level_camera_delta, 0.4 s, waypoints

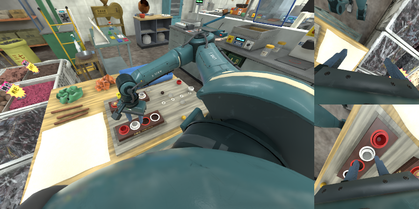R -105 425 294, 0 100 0, -98 0 21, 46. L -392 260 -50, 0 100 0, -68 0 -73, 110. Base. Head -47 47. Camera 505, 0 73 68, 100 0 0

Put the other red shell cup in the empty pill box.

R583487617500504499503 L500500500 B500500500
